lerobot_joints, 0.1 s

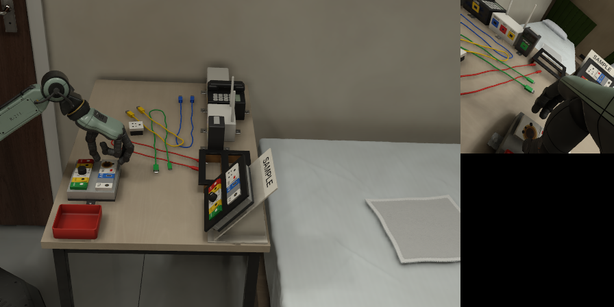R joints -53 -1 120 -12 -85 18, 382 361 70, 0 0 -100, 85 53 0, 49, tips 19 22 149, 30 91 150, 8 91 150, -14 48 80. Torso joints 618. Base. Camera 1308 -698 1013, -38 74 -55, 87 49 6
{"j1.pos": -53.1, "j2.pos": -0.7, "j3.pos": 120.1, "j4.pos": -12.4, "j5.pos": -84.6, "j6.pos": 18.2, "grip.pos": 43, "thumb_x.pos": 19.5, "thumb_y.pos": 22.3, "thumb_z.pos": 148.6, "index_x.pos": 30.4, "index_y.pos": 90.8, "index_z.pos": 150.0, "middle_x.pos": 7.9, "middle_y.pos": 90.8, "middle_z.pos": 149.7, "ring_x.pos": -13.7, "ring_y.pos": 48.4, "ring_z.pos": 79.9, "t1.pos": 617.7, "forward.pos": 0.0, "left.pos": 0.0, "turn_left.pos": 0.0}

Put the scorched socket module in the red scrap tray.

{"j1.pos": -53.1, "j2.pos": -0.8, "j3.pos": 119.9, "j4.pos": -12.4, "j5.pos": -84.3, "j6.pos": 18.3, "grip.pos": 44, "thumb_x.pos": 19.4, "thumb_y.pos": 21.9, "thumb_z.pos": 148.6, "index_x.pos": 30.4, "index_y.pos": 91.0, "index_z.pos": 150.0, "middle_x.pos": 7.9, "middle_y.pos": 91.0, "middle_z.pos": 149.7, "ring_x.pos": -13.7, "ring_y.pos": 48.4, "ring_z.pos": 80.0, "t1.pos": 617.7, "forward.pos": 0.0, "left.pos": 0.0, "turn_left.pos": 0.0}
